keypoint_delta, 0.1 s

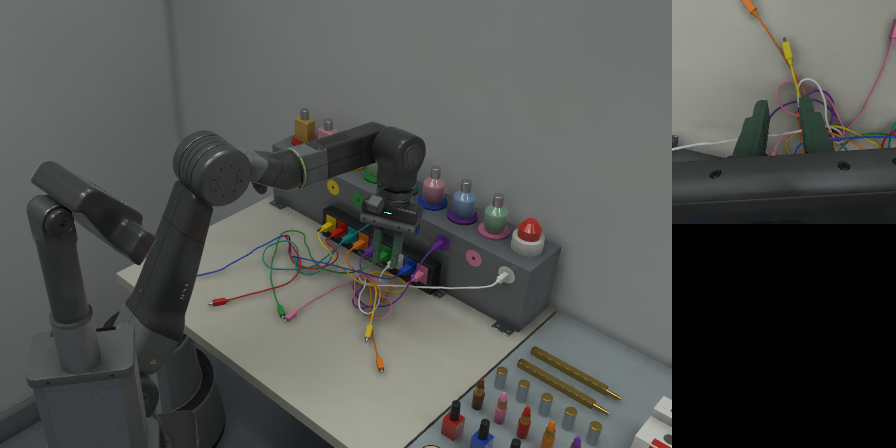R 119 905 1241, -8 98 -18, -91 0 40, 27. Base. Camera 1068, 1 55 83, 100 -2 0

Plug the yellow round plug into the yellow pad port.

R500505494494501503500500515 B500500500
